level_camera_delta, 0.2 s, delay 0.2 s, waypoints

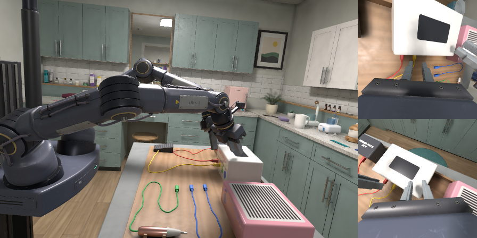R 233 250 789, 49 80 35, 59 -1 -81, 24. L 173 282 908, 18 90 -39, 3 -41 -91, 24. Base. Camera 1249, 1 19 98, 100 -8 0

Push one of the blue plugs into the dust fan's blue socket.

R433522471468439526500 L497447506500500500500 B500500500
